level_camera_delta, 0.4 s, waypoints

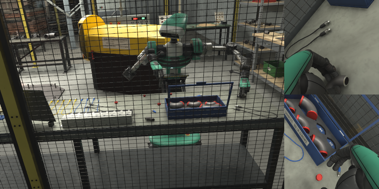R 97 614 1719, 1 100 0, 44 -1 -90, 43, tips 15 18 124, 24 76 126, 6 76 126, -10 40 66, -21 40 60. L 741 789 1703, 1 100 -1, 32 0 95, 14, tips 15 -32 124, 24 -60 125, 6 -61 124, -10 -40 58, -21 -40 53. Base. Camera 809, -2 40 92, 100 6 0

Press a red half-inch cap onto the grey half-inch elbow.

R502508504500492500489t500505500i500494500m500494500r500500499l499500499 L500484500500499499486t503475490i497515495m500512495r499499499l500499499 B500500500
